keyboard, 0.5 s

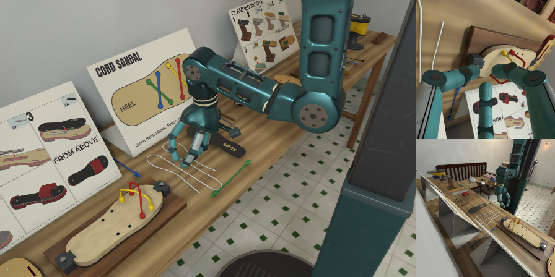R -70 541 603, -41 82 -39, -65 -57 -50, 20, tips 0 -18 152, 16 9 152, -16 9 152. Base. Camera 669, -1 62 79, 100 1 0

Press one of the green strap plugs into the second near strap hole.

> d28 f5 w13 i7 q35 l1 x1
